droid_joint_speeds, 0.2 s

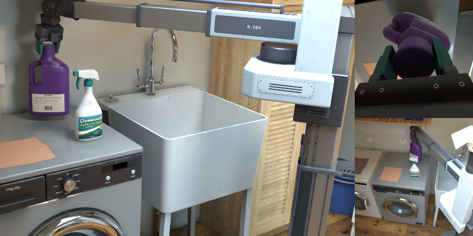R joints 0 237 233 -10 -76 37, 965 -30 291, 24 -17 -96, -59 -81 0, 57. Torso joints 846. Base. Camera -58 1784 723, 24 -92 -32, -96 -27 5

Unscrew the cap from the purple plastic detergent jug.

[-0.05, -0.059, -0.059, 0.13, 0.05, -0.57, 0.50, 0.004, 0.000, 0.000, 0.00]
